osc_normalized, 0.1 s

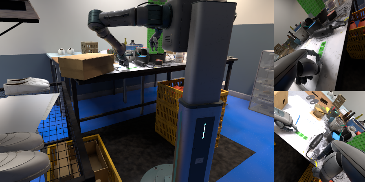R 547 20 961, -24 -9 -97, 90 34 -25, 11, tips 15 27 122, 15 68 123, 6 36 87, -8 32 78, -18 32 70. L 551 259 800, 8 -2 -100, -92 38 -8, 0, tips 33 -78 95, 29 -112 115, 5 -29 74, -8 -26 68, -19 -28 64. Camera -800 504 1083, 92 -23 -32, -24 -97 1

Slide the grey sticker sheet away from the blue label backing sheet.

[0.000, 0.000, 0.000, 0.000, 0.000, 0.000, 0.79, 0.000, 0.000, 0.000, 0.000, 0.000, 0.000, 0.000, 0.000, 0.000, 0.000, 0.000, 0.000, 0.000, 0.000, 0.000, -0.070, -0.024, -0.001, 0.000, 0.000, 0.000, 1.00, 0.000, 0.000, 0.000, 0.000, 0.000, 0.000, 0.000, 0.000, 0.000, 0.000, 0.000, 0.000, 0.000, 0.000, 0.000]
